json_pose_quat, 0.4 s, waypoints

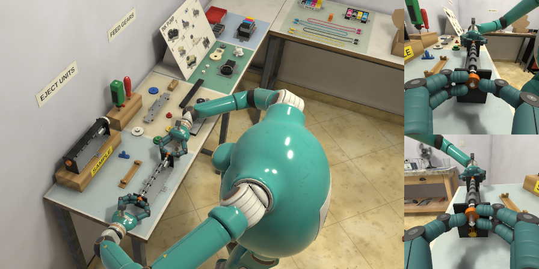R 405 -51 910, -3 99 -13, 100 3 0, 13, tips 0 -16 128, 12 14 132, -12 13 132. L 405 186 910, 3 -99 -15, -100 -3 -1, 13, tips 0 18 128, 12 -12 129, -12 -13 130. Base. Camera -80 910 2149, 24 -65 -72, -92 -39 5
{"right": {"position": [0.405, -0.051, 0.910], "rotation": [0.474, -0.525, -0.540, -0.457], "gripper": 0.013, "thumb": [0.000, -0.016, 0.128], "index": [0.012, 0.014, 0.132], "middle": [-0.012, 0.013, 0.132]}, "left": {"position": [0.405, 0.186, 0.910], "rotation": [0.451, 0.542, -0.533, 0.469], "gripper": 0.013, "thumb": [0.000, 0.018, 0.128], "index": [0.012, -0.012, 0.129], "middle": [-0.012, -0.013, 0.130]}, "base": [0.000, 0.000, 0.000]}

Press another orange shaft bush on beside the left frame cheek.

{"right": {"position": [0.407, -0.054, 0.910], "rotation": [0.474, -0.525, -0.539, -0.458], "gripper": 0.000, "thumb": [0.000, 0.005, 0.114], "index": [0.012, -0.008, 0.117], "middle": [-0.012, -0.008, 0.117]}, "left": {"position": [0.405, 0.188, 0.910], "rotation": [0.454, 0.539, -0.533, 0.468], "gripper": 0.000, "thumb": [0.000, -0.003, 0.115], "index": [0.012, 0.005, 0.119], "middle": [-0.012, 0.005, 0.120]}, "base": [0.000, -0.001, -0.001]}
